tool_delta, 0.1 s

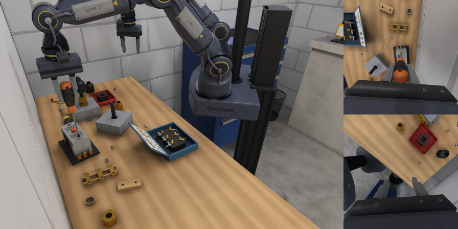R -201 349 1149, 0 100 0, -98 0 18, 62. L -316 331 634, 0 100 1, -88 1 -48, 32. Base. Camera 1425, 0 53 85, 100 0 0

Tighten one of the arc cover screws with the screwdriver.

R500500500500500500500 L499501493500500448468 B500500500
